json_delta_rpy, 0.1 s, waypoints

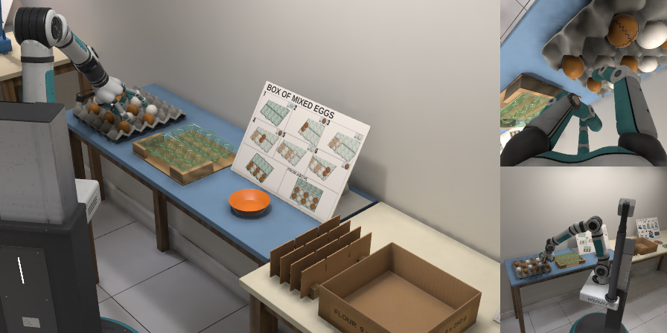R 587 -57 97, 36 -32 -88, 66 -57 48, 104, tips 0 28 100, 33 -11 147, 45 61 146, -45 61 146, -33 -11 147. Base. Camera -1527 -776 1137, 86 12 -50, 14 -99 0

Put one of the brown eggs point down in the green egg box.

{"arm": {"position": {"x": 0.0, "y": 0.0, "z": -25.0}, "grip": 0.65, "thumb": {"thumb_x": 0.0, "thumb_y": -0.1, "thumb_z": -0.8}, "index": {"index_x": 0.6, "index_y": -0.1, "index_z": 0.4}, "middle": {"middle_x": -0.2, "middle_y": 0.5, "middle_z": 0.1}, "ring": {"ring_x": 0.2, "ring_y": 0.5, "ring_z": 0.1}, "little": {"little_x": -0.6, "little_y": -0.1, "little_z": 0.4}}, "base": {"forward": -0.8, "left": -0.1, "turn_left": 0.0}}
